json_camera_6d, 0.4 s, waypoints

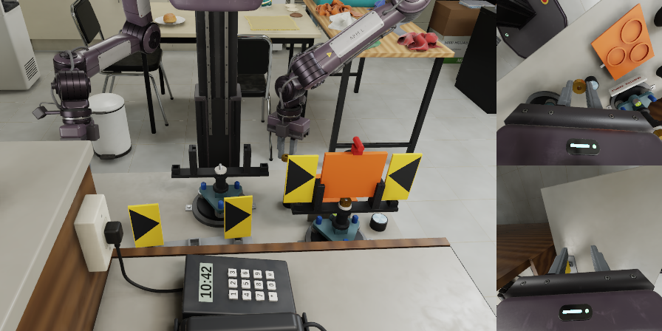R -411 12 981, 0 96 27, -7 -27 96, 44. L 111 -29 1148, -1 87 50, 84 28 -47, 25. Base. Camera 764, 3 -81 -58
{"right": {"position": [-0.411, 0.012, 0.981], "rotation": [-0.997, 0.020, -0.069, -0.072, -0.268, 0.961], "gripper": 0.044}, "left": {"position": [0.111, -0.029, 1.148], "rotation": [0.547, -0.414, 0.727, 0.837, 0.278, -0.471], "gripper": 0.025}, "base": [0.000, 0.000, 0.000]}

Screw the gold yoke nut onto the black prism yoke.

{"right": {"position": [-0.411, 0.012, 0.981], "rotation": [-0.997, 0.020, -0.068, -0.071, -0.268, 0.961], "gripper": 0.044}, "left": {"position": [0.058, -0.084, 1.083], "rotation": [0.168, -0.184, 0.968, 0.984, -0.036, -0.177], "gripper": 0.000}, "base": [0.000, 0.000, 0.000]}
